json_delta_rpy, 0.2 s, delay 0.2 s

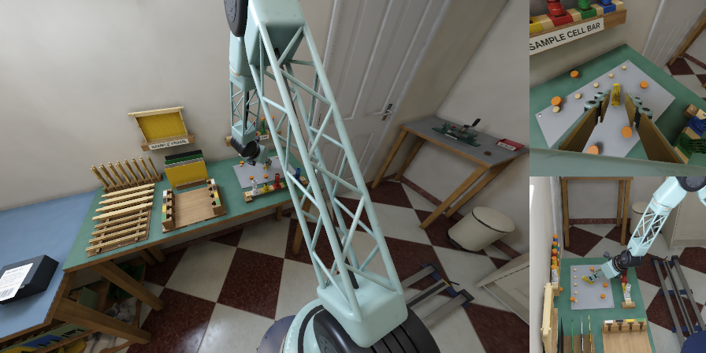R 866 -141 73, 48 -48 -73, -73 -68 -3, 38. Camera 58 180 710, 70 -28 -66, -37 -93 0

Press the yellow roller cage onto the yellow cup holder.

{"arm": {"position": {"x": -0.5, "y": -0.2, "z": 0.3}, "rotation": {"roll": -0.2, "pitch": -0.3, "yaw": 0.0}}}
